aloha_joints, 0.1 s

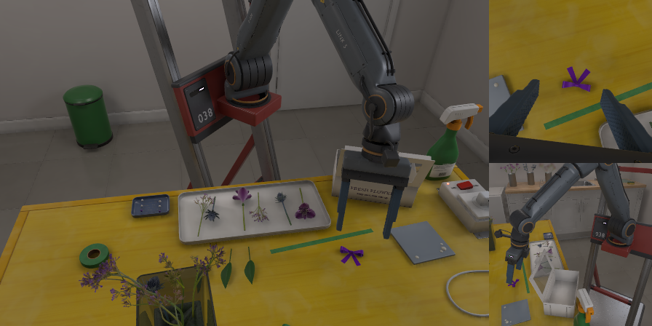R joints 26 24 102 -16 42 -128, 603 -323 76, 11 -26 -96, -93 -38 -1, 88. Torso joints 568. Camera 744 -954 707, -47 64 -61, 81 59 0
[0.459, 0.420, 1.787, -0.272, 0.735, -2.234, 0.69, 0.568]

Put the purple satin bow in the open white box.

[0.480, 0.453, 1.804, -0.282, 0.682, -2.238, 0.57, 0.568]
